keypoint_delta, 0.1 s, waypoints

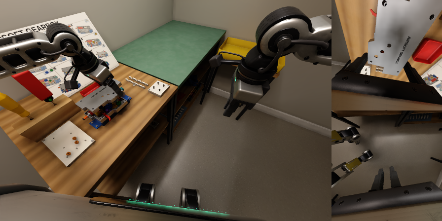R 193 285 226, 0 100 0, 37 0 93, 18. L -227 328 371, 14 97 22, -85 0 53, 98. Base. Head 6 52. Camera 437, 0 79 62, 100 0 0

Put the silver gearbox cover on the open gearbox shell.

R499500501501500499500500499 L501519499507501493492500506 B500500500 E497500
